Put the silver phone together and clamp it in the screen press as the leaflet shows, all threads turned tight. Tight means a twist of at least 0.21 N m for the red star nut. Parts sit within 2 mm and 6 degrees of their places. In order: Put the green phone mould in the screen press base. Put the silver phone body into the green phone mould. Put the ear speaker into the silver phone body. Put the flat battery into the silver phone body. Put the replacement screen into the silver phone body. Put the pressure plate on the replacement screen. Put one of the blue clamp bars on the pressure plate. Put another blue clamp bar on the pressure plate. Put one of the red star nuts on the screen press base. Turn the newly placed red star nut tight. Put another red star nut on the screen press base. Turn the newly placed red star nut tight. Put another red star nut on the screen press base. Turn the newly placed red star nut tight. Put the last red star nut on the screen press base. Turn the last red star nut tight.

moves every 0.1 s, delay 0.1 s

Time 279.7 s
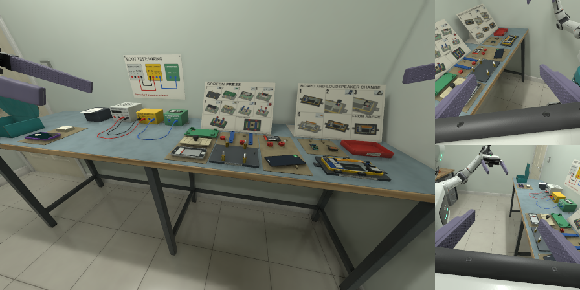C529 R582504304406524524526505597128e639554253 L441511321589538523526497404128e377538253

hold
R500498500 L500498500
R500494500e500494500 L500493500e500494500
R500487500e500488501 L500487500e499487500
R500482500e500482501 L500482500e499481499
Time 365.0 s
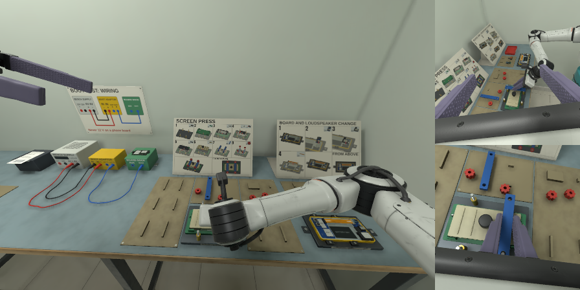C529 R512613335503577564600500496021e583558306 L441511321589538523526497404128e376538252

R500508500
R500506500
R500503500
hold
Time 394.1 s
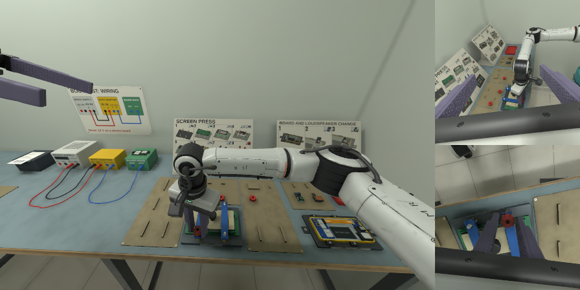C529 R490615320500600500404500529034e564547310 L441511321589538523526497404128e376539252

R500500500500446500500
R500500500500446500500
R500500500500446500500
R500500500500449500495
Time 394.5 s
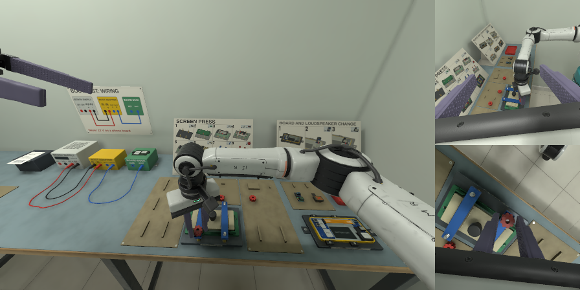C529 R490615320500600500414500448034e564547310 L441511321589538523526497404128e376539252

R500501500500464500500
R500502500500482500500
R500502500500493500495
hold
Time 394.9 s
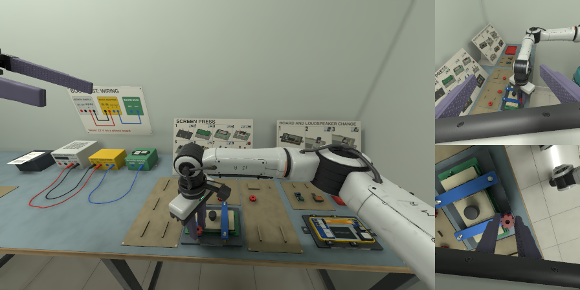C529 R490615320500600500446500416027e564547310 L441511321589538523526497404128e376539252

R500500500500500500495
hold
R500500500500500500495
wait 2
R500500500500524500500
R500500500500547500500
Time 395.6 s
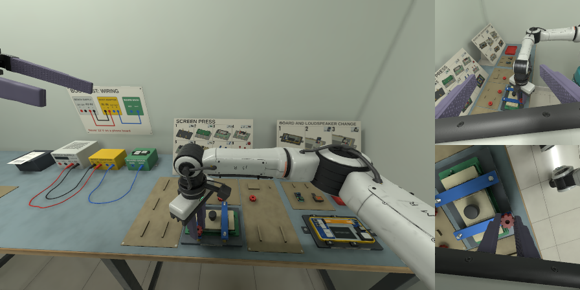C529 R490615320500600500443500418026e564547310 L441511321589538523526497404128e376539252

R500500500500554500500
R500500500500554500500
R500500500500554500500
R500500500500554500500
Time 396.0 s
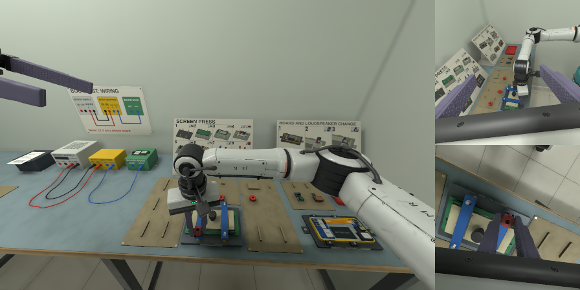C529 R490615320500600500401500487026e565547310 L441511321589538523526497404128e376539252

R500500500500554500500
R500500500500554500500
R501500500500555500500
R501500500500555500500
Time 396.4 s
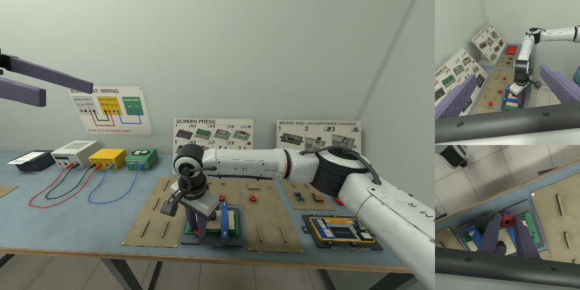C529 R490615320500600500424500564026e564548310 L441511321589538523526497404128e376539252

R501500500500554500500
R500500500500554500500
R501500500500555500500
R501500500500555500500
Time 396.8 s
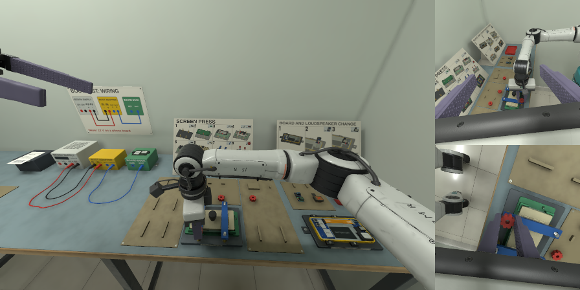C529 R490615320500600500497500600026e564548310 L441511321589538523526497404128e376539252

R501500500500554500500e501499500
R501500500500554500500
R501500500500554500500
R501500500500555500500
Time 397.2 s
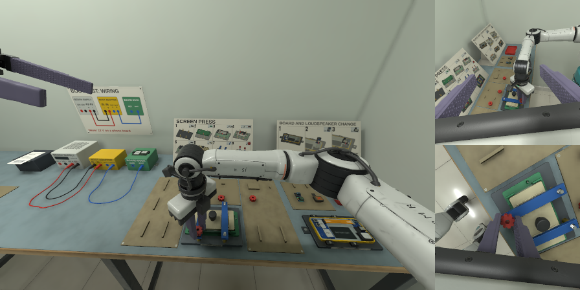C529 R490615320500600500572500569026e564548310 L441511321589538523526497404128e376539252

R500500500500555500500
R500500500500554500500
R500500500500554500500
R501500500500554500500
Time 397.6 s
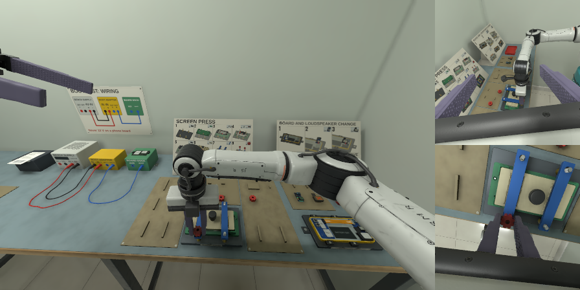C529 R490615320500600500600500493026e564549310 L441511321589538523526497404128e376539252

R500500500500555500500
R500500500500555500500e502500500
R500500500500554500500
R500499500500551500510
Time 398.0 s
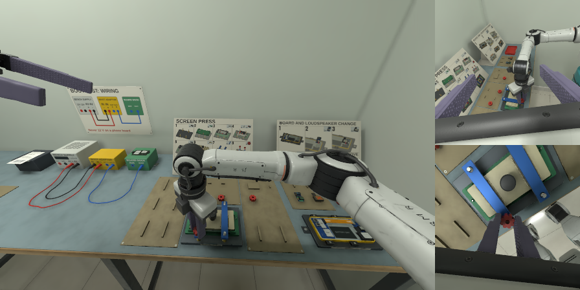C529 R490615320500600500561500421026e564549310 L441511321589538523526497404128e376538252

R500499500500536500505
R500499500500519500508
R500499500500507500500
R500500500500502500500
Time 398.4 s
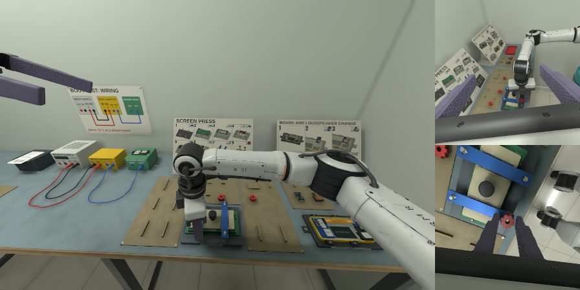C529 R490614320500600500519500402036e564550310 L441511321589538523526497404128e376538252

hold
R500500500500496500500
R500500500500476500500
R500500500500456500500
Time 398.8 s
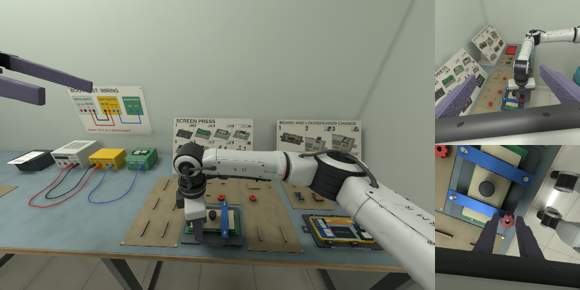C529 R490614320500600500526500403034e564550310 L441511321589538523526497404128e376538252

R500500500500447500500
R500500500500446500500
R500500499500446500500
R500500499500445500500
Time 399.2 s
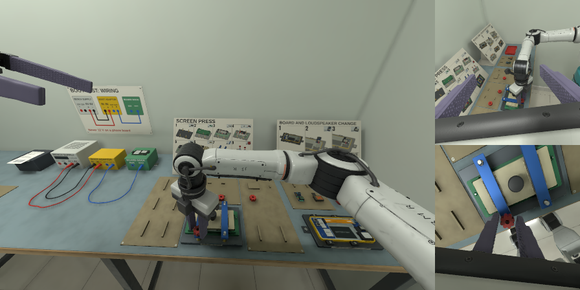C529 R490615320500600500587500451034e564549310 L441511321589538523526497404128e376538252

R500500500500445500500
R500500500500446500500
R500500500500446500500
R500500500500446500500
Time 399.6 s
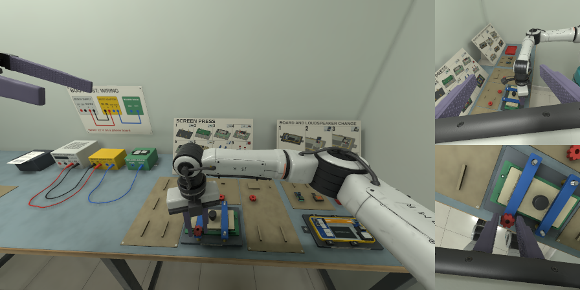C529 R490615320500600500595500532034e564548310 L441511321589538523526497404128e376538252

R500500500500446500500
R500500500500446500500
R500500501499446500500
R500500501499445500500
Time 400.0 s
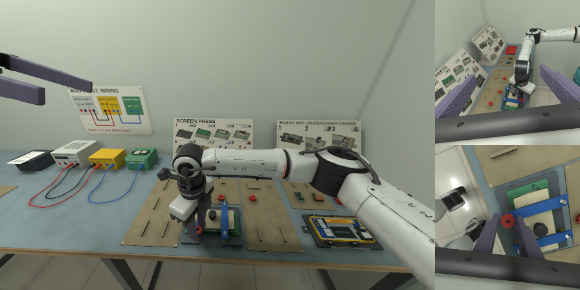C529 R490615320501600500539500592034e564548310 L441511321589538523526497404128e376538252

R500500500500445501500
R500500499500446501500
R500500500500446500500
R500500500500446500500
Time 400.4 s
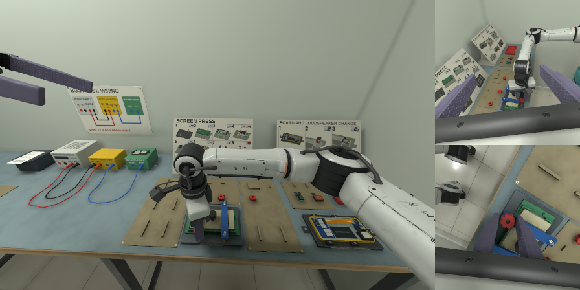C529 R490615320500600500458500591034e565547310 L441511321589538523526497404128e376538252

R500500500500446500500
R500500500500446500500
R500500500500446500500
R500500500500445500500
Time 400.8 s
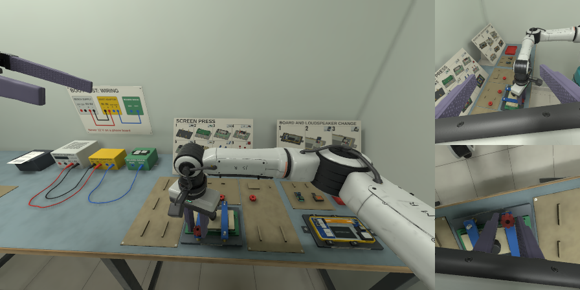C529 R490615320500600500408500539034e565547310 L441511321589538523526497404128e376538252

R500500500500445500500
R500500500500446500500
R500500500500446500500
R500500500500449500495
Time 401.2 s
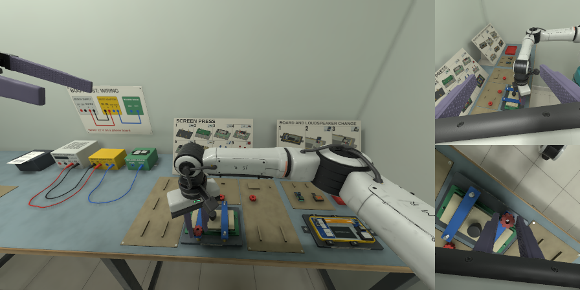C529 R490615320500600500414499449034e565546310 L441511321589538523526497404128e376538252

R500501500500464500500
R500502500501482500500
R500501500501493499500
R500500500500498500495
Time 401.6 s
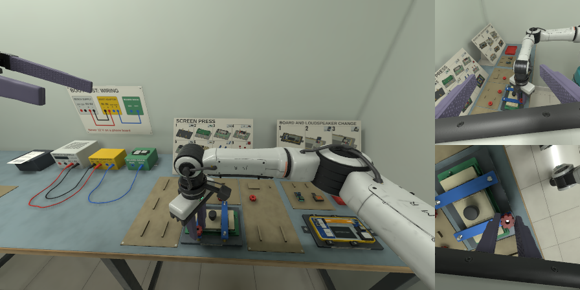C529 R490615320500600500446500416029e565546310 L441511321589538523526497404128e376538252

R500500500
R500500500500501500495
hold
R500500500500500500495
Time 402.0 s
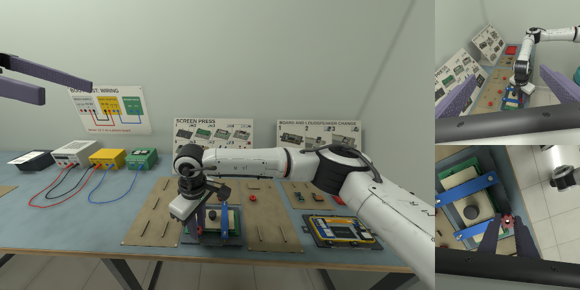C529 R490615320500600500446500416026e564546310 L441511321589538523526497404128e376538252

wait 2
R500500500500523500500
R500500500500546500500
R500500500500554500500
R500500500500554500500
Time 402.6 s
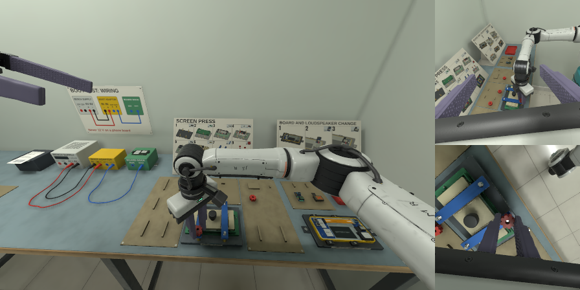C529 R490615320500600500421500439026e564547310 L441511321589538523526497404128e376538252

R500500500500554500500
R500500500500555500500
R500500500500555500500
R500500500500554500500
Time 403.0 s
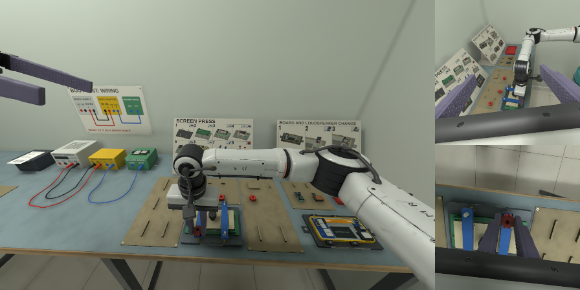C529 R490615320500600500402500518026e564547310 L441511321589538523526497404128e376538252

R501500500500554500500
R501500500500554500500
R501500500500555500500
R501500500500555500500
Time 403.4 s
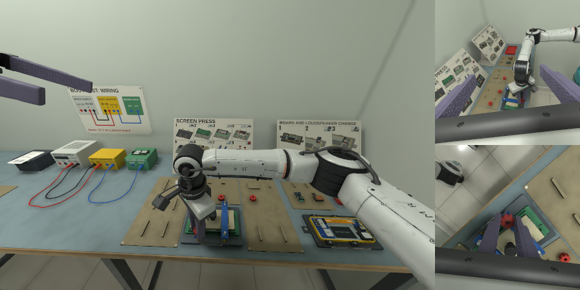C529 R490615320500600500447500585026e564548310 L441511321589538523526497404128e377538252

R501500500500554500500
R501500500500554500500
R501500500500555500500e501499500
R501500500500555500500
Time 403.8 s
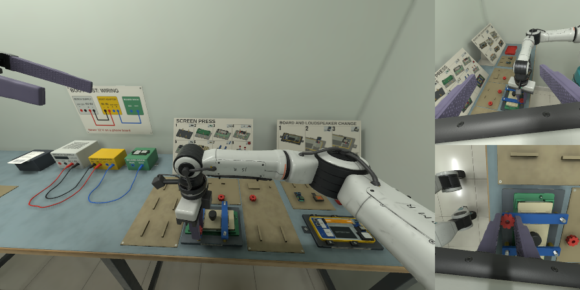C529 R490615320500600500518500598026e564548310 L441511321589538523526497404128e377538252

R501500500500554500500
R501500500500554500500
R501500500500554500500
R500499500500554500500
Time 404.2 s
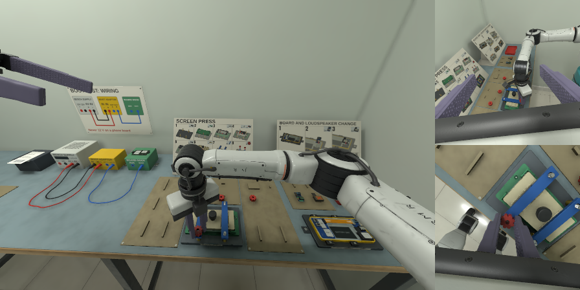C529 R490615320500600500590500543026e564549310 L441511321589538523526497404128e376538252

R500499500500555500500
R500499500500555500500
R500499500500554500500
R500499500500554500500
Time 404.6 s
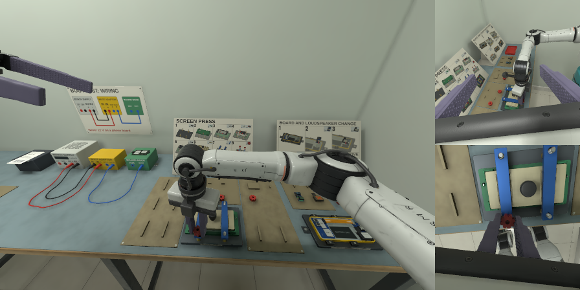C529 R490615320500600500592500462026e564550309 L441511321589538523526497404128e376538252

R500499500500555500500
R500499500500552500510
R500499500500535500505
R500499500500517500508
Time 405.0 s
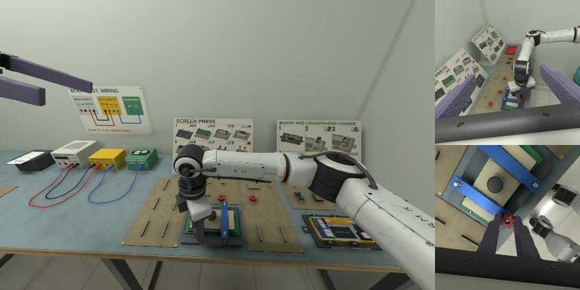C529 R490615320500600500535500406026e564551309 L441511321589538523526497404128e376538252

R500499500500507500500
hold
hold
R500500500500496500500
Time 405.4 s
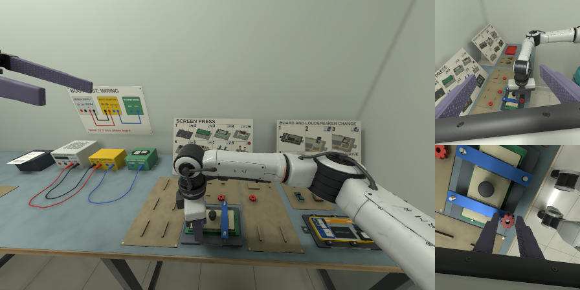C529 R490615320500600500519500402034e564551309 L441511321589538523526497404128e376538252

R500500500500478500500
R500501499500459500500
R500501499500451500500
R500500500500449500500
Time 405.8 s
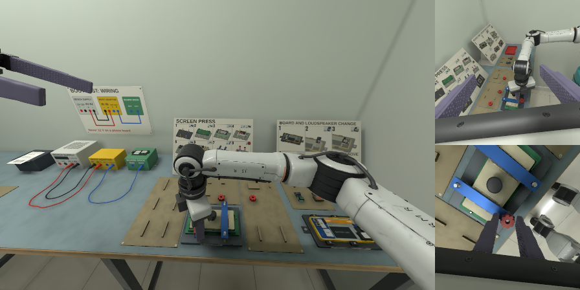C529 R490615320500600500550500413034e564551309 L441511321589538523526497404128e376538252

R500500501500449500500
R500500500500449500500
R500500500500449500500
R500500500500449500500
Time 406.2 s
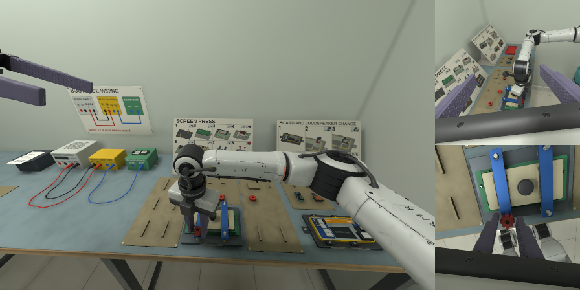C529 R490615320500600500594500465034e564550310 L441511321589538523526497404128e376538252

R500500500500449500500
R500500500500450500500
R500500500500450500500
R500500500500449500500
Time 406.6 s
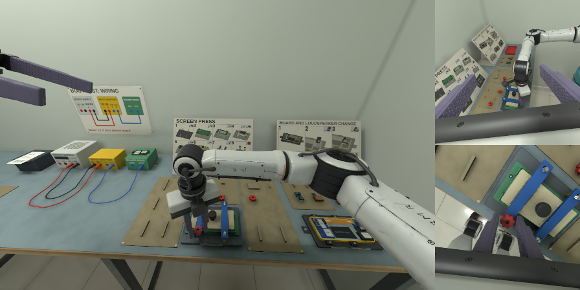C529 R490615320500600500587500550034e564549310 L441511321589538523526497404128e376538252

R500500500500449500500
R500500500500449500500
R500500500499449500500
R500500500499450500500
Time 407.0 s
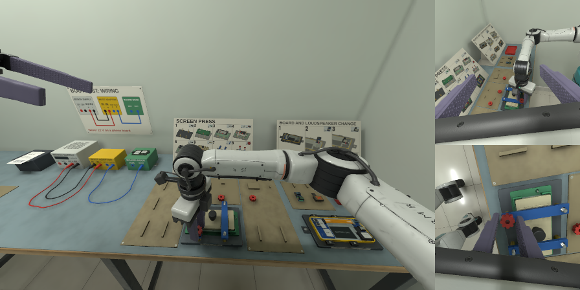C529 R490615320500600500526499597034e564548310 L441511321589538523526497404128e376538252

R500500500500450501500
R500499500500449501500
R500499500500449500500
R500500500500453500495
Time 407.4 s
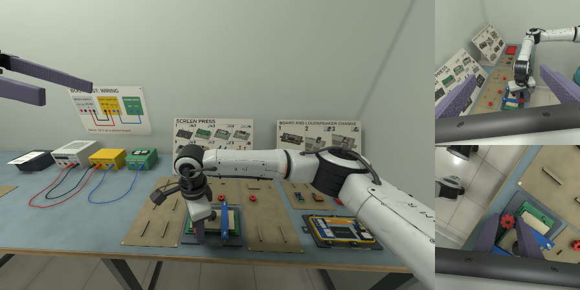C529 R490615320500600500460500591034e565548310 L441511321589538523526497404128e376538252

R500500500500469500500
R500500500500486500500
R500500500
hold
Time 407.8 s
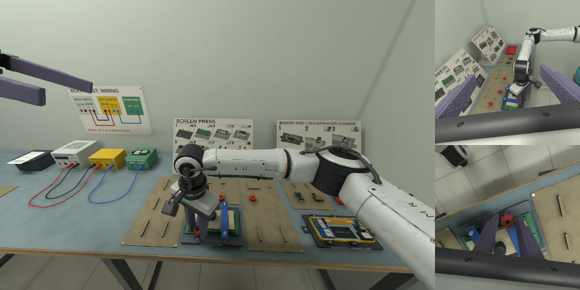C529 R490615320500600500416500554033e565547310 L441511321589538523526497404128e376538252

R500500500500500500495
hold
R501500500500500500495
hold
R500500500500500500495
hold
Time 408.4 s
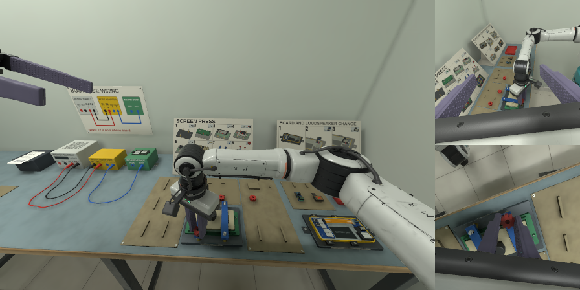C529 R490615320500600500415500553026e565547310 L441511321589538523526497404128e376538252

hold
R501500500500521500500
R501500500500541500500
R501500500500547499500
R501500500500548499500
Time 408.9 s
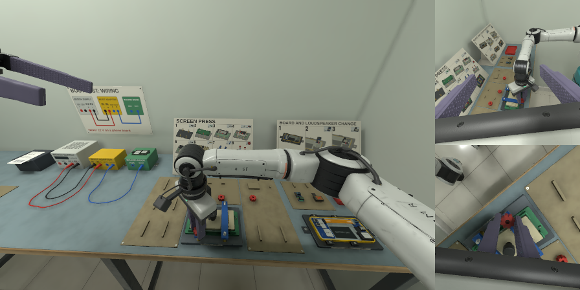C529 R490615320500600500443500582026e565548310 L441511321589538523526497404128e377538252

R501500500500548500500
R501500500500548500500
R501500500500548500500
R501500500500548500500
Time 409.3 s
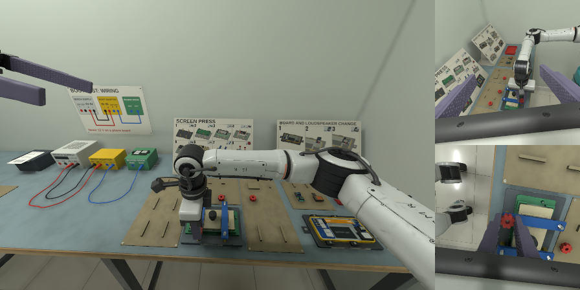C529 R490615320500600500513500599026e565548310 L441511321589538523526497404128e377538252

R501500500500548500500
R501500500500548500500
R501500500500548500500
R501500500500548500500
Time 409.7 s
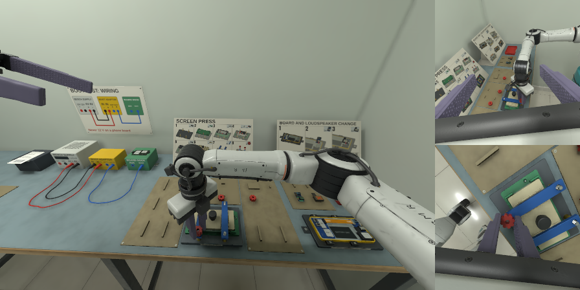C529 R490615320500600500576500565026e565549310 L441511321589538523526497404128e377538252

R500500500500548500500e501498500
R500500500500548500500
R500500500500548500500
R501500500500548500500
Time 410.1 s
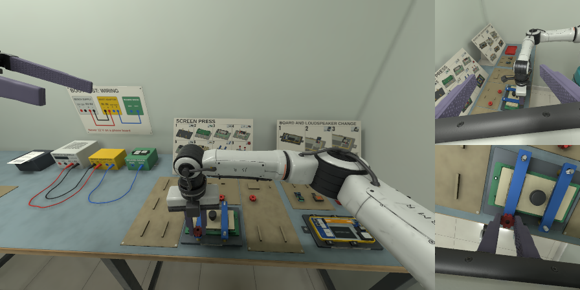C529 R490615320500600500600500496026e564549310 L441511321589538523526497404128e376538252

R500500500500544500500
R500500500500541500500
R500500500500540500500
R500500500500537500500
